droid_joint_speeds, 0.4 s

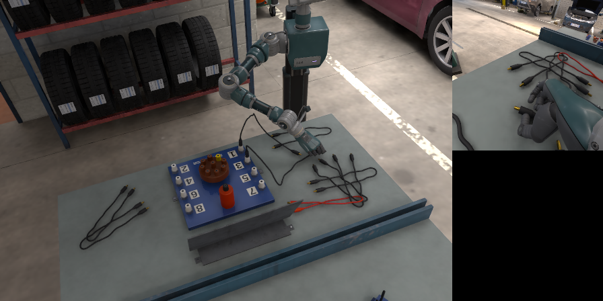R joints 77 44 -96 98 88 -33 25, 540 -6 -6, -24 37 -90, 84 54 0, 13, tips 17 27 106, 18 67 108, 6 43 75, -10 40 66, -22 39 60. Torso joints 684. Base. Camera 1876 -368 1283, -73 -3 -68, 4 100 -9

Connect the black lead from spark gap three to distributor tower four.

[-0.03, -0.04, -0.07, -0.06, 0.02, 0.09, -0.05, 0.86, 0.000, 0.000, 0.000, 0.000, 0.000, 0.000, 0.000, 0.000, 0.000, 0.000, 0.000, 0.000, 0.000, 0.000, 0.000, 0.000, 0.000, 0.000, 0.000]
